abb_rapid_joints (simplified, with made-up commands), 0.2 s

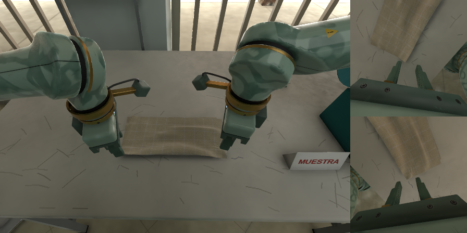R joints 131 34 -111 126 -105 87 -12, 428 -122 84, 4 0 -100, 95 -30 4, 38. L joints 100 40 -77 131 131 -123 58, 411 133 84, 5 -2 -100, -96 -27 -5, 38. Torso joints 187. Base. Head 0 50. Camera 214 0 414, 64 0 -77, 0 -100 0
T_ROB_R: MoveAbsJ [130.7,34.5,-111.0,125.9,-104.9,87.3,-11.8], v10, fine, tool0;
T_ROB_R: g_MoveTo 38.0;
T_ROB_L: MoveAbsJ [99.7,40.0,-77.2,131.1,131.4,-122.5,58.4], v10, fine, tool0;
T_ROB_L: g_MoveTo 38.2;
Set_torso [186.9];
Set_base [0.0,0.0,0.0];
Set_head [0.0,49.9];

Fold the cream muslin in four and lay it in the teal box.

T_ROB_R: MoveAbsJ [130.3,33.2,-110.6,120.4,-103.7,88.9,-8.9], v150, fine, tool0;
T_ROB_R: g_MoveTo 43.0;
T_ROB_L: MoveAbsJ [100.6,40.0,-77.2,131.3,130.4,-120.2,64.9], v40, fine, tool0;
T_ROB_L: g_MoveTo 43.2;
Set_base [0.0,0.2,0.0];
Set_head [0.1,49.8];
